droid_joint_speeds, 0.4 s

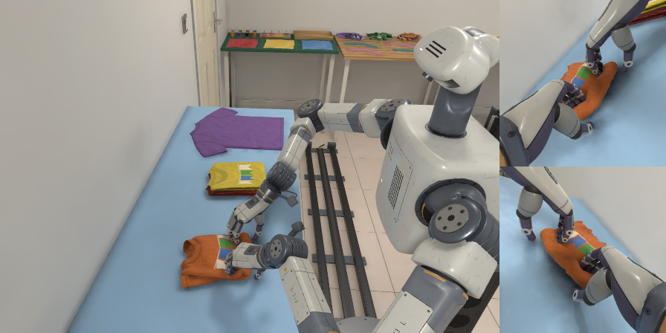R joints 61 51 -90 120 26 -47 62, 483 -94 21, 8 15 -99, 86 48 14, 48, tips 15 15 124, 21 78 125, 4 78 125, -13 78 121, -28 81 109. L joints 41 38 -69 120 21 -63 51, 472 29 20, 9 -14 -99, -87 47 -14, 48, tips 15 -16 124, 21 -78 125, 4 -78 125, -12 -79 122, -28 -81 110. Torso joints 654. Base. Camera 424 711 816, 5 -83 -55, -100 -7 1

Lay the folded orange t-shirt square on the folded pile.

[-0.04, -0.01, 0.03, -0.02, -0.09, 0.04, 0.03, 0.62, 0.000, 0.012, 0.000, 0.000, -0.012, 0.000, 0.000, -0.010, 0.000, 0.000, -0.008, 0.000, 0.000, -0.009, 0.000, -0.02, -0.01, 0.01, -0.02, -0.08, 0.06, 0.01, 0.61, 0.000, -0.011, 0.000, 0.000, 0.009, 0.000, 0.000, 0.009, 0.000, 0.001, 0.009, 0.000, 0.000, 0.009, 0.000, 0.000, 0.000, 0.000, 0.000]
